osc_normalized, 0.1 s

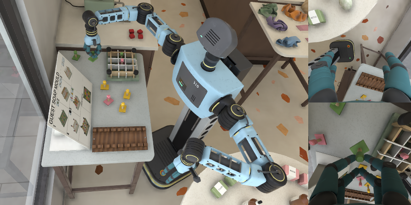R 390 -516 1009, 2 13 -99, -100 8 -1, 14, tips 18 -14 130, 19 16 131, -19 4 131, -19 -6 131. L 344 296 1050, 0 0 -100, 100 -5 0, 112, tips 19 66 131, 19 -66 131, -19 -66 131, -19 66 131. Base. Camera 746 455 2031, -40 -42 -81, -85 50 16

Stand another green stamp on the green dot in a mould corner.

[-0.119, 0.094, -0.007, 0.001, -0.001, 0.199, 0.99, 0.000, 0.000, 0.000, 0.000, 0.000, 0.000, 0.000, 0.000, 0.000, 0.000, 0.000, 0.000, 0.000, 0.000, 0.000, 0.000, 0.000, 0.000, -1.00, 0.000, 0.000, 0.000, 0.000, 0.000, 0.000, 0.000, 0.000, 0.000, 0.000, 0.000, 0.000, 0.000, 0.000, 0.000]
